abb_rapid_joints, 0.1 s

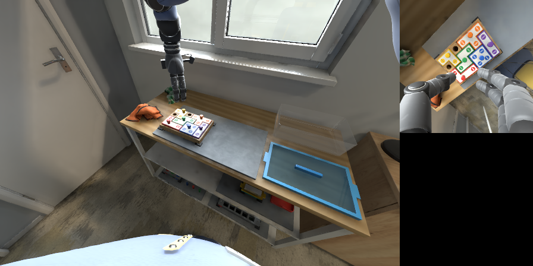R joints 130 -5 -110 90 -66 39 -24, 663 260 223, 1 0 -100, -85 -52 -1, 45, tips 0 -34 177, 15 33 178, -15 33 178. Torso joints 485. Camera 134 19 543, 68 17 -71, 25 -97 0
MoveAbsJ [129.6,-5.2,-109.9,90.4,-65.6,38.6,-24.3], vmax, fine, tool0;
g_MoveTo 45.2;
Set_thumb [0.0,-34.5,176.6];
Set_index [15.2,33.4,177.9];
Set_middle [-15.2,33.2,178.2];
Set_torso [485.4];

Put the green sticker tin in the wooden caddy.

MoveAbsJ [130.0,-5.3,-109.8,90.0,-66.0,39.3,-24.8], vmax, fine, tool0;
g_MoveTo 45.3;
Set_thumb [0.0,-34.4,176.5];
Set_index [15.2,33.5,177.9];
Set_middle [-15.2,33.1,178.1];
